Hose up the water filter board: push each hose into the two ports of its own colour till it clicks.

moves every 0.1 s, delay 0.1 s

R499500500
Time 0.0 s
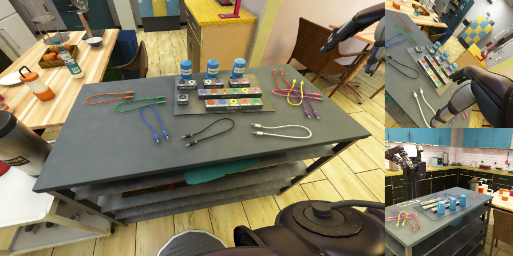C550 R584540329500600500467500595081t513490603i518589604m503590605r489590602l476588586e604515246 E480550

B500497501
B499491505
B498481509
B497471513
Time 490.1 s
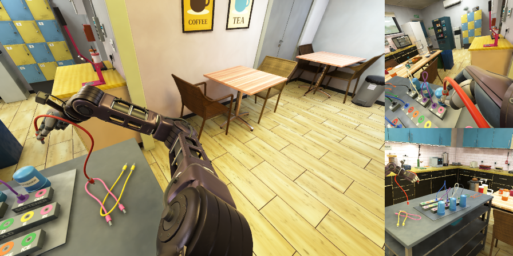C537 R392572336437561452439500579003t513528604i513550606m506538553r492536546l481535543e493580341 E422537

B526521551
B531525560
B532526564
B530525561
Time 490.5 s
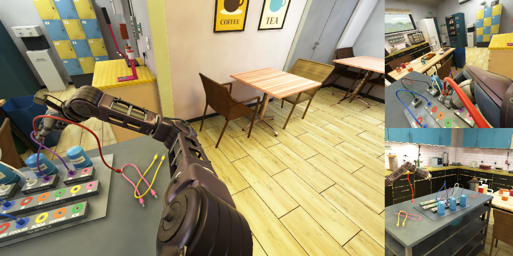C537 R393572336438562452439500579003t513528604i513550606m506538553r492536546l481535543e498581342 E422537

B526522553
B519516538
B511508522
hold
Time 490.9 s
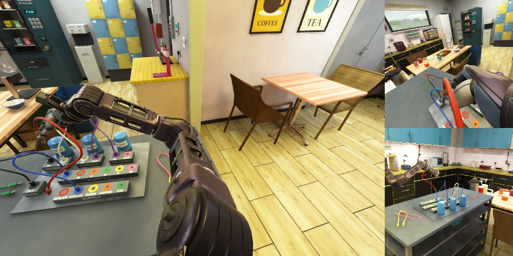C537 R393572337438562452439500579003t513528604i513550606m506538553r492536546l481535543e497580342 E422537

hold
hold
hold
hold
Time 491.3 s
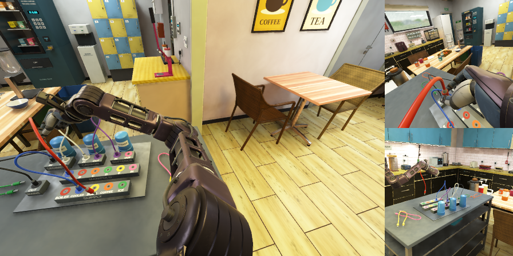C537 R393572336437561452439500579003t513528604i513550606m506538553r492536546l481535543e493580341 E422537

hold
hold
hold
hold
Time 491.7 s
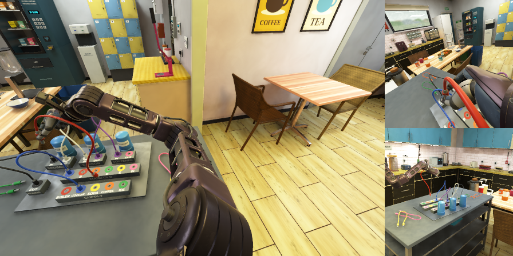C537 R393572336437562452439500579003t513528604i513550606m506538553r492536546l481535543e493580341 E422537

E501500
E516500
E545501
E579502
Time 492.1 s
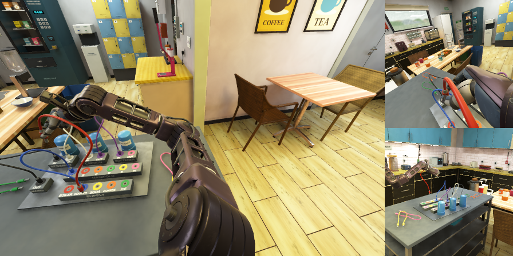C537 R396572340436562454442500581003t513528604i513550606m506538553r492536546l481535543e497580341 E424537

E606503
E619503
E613502
E589502
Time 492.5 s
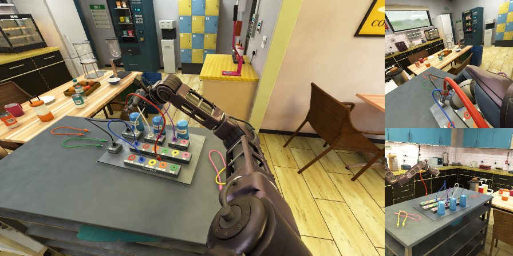C538 R454572374422562486482500598003t513528604i513550606m506538553r492536546l481535543e546580332 E449538

E554501
hold
hold
hold
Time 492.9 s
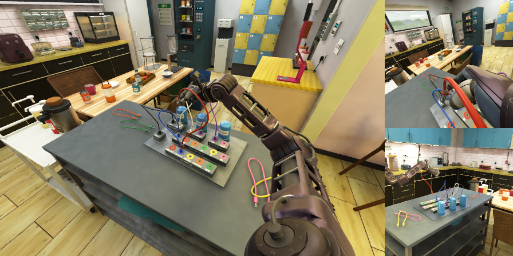C538 R491572381421562505506500600003t513528604i513550606m506538553r492536546l481535543e569580318 E463538

hold
hold
hold
hold
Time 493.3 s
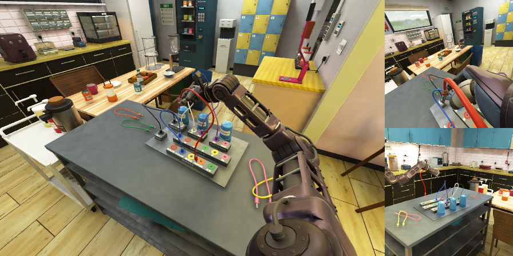C538 R492572381421562506507500600003t513528604i513550606m506538553r492536546l481535543e570580318 E463538

hold
R499501499
R499511498500500497500
R500522498500500494500
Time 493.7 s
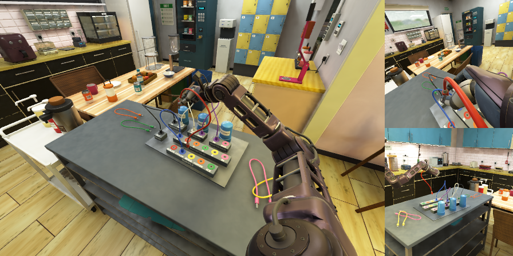C538 R492573381422562506507500600003t513528604i513550606m506538553r492536546l481535543e570580318 E463538

R501530497499500492500
R501534496499500491500
R501537497500500493500
R500539500500500496500
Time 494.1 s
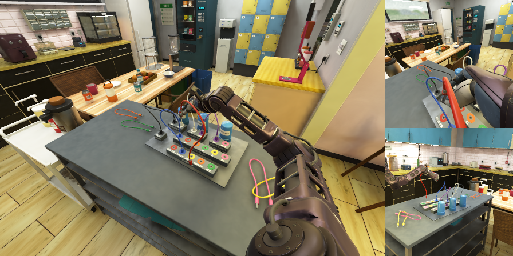C538 R492586380429570505507500600003t513528604i513550606m506538553r492536546l481535543e571582316 E463538

R502541508t504516495i503485495
R504541517t504519493i503483493
R508537530t504522492i503480492
R509532539t504524490i504477490
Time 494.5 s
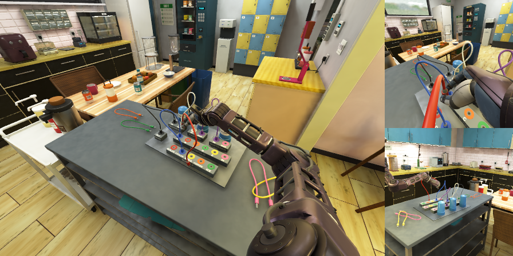C538 R494604386431572505507500600002t513529604i513550606m506538553r492536546l481535543e571588314 E463538

R509533538t504526488i504474487
R507538531t506527487i502471484
R504538518i505472485
R502534508
